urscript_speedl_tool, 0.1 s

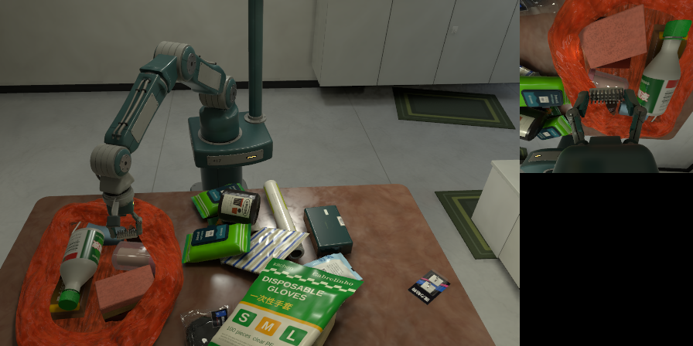R -320 755 758, 2 99 -12, -98 0 -20, 49. Base. Camera 943, 1 60 80, 100 -1 0

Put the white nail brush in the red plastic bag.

speedl(in_tool([-0.038, 0.133, 0.175, 0.06, -0.05, -0.23]), a=5)
rq_move(88)
set_base([0.000, 0.000, 0.00])
